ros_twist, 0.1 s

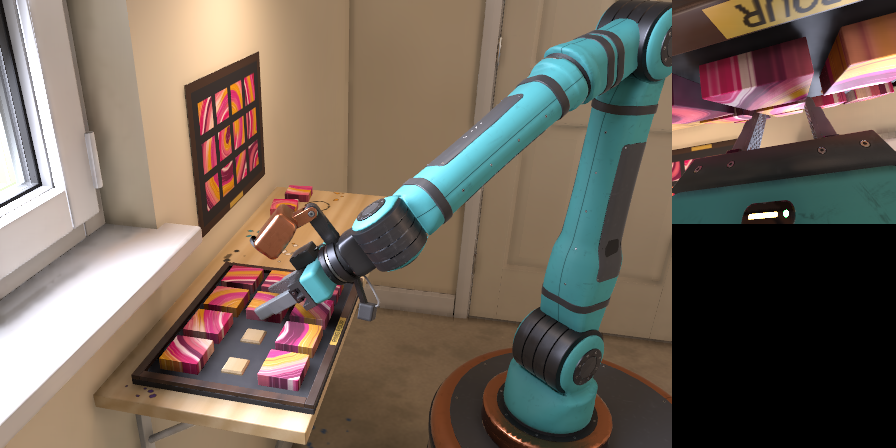R 603 199 871, 78 -17 -60, 22 98 0, 54. Camera 495 991 1372, 1 -91 -42, -100 -1 0

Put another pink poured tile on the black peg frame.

twist: {linear: {x: -0.002, y: -0.001, z: -0.003}, angular: {x: 0.00, y: 0.00, z: 0.00}}
gripper: {position: 0.064}
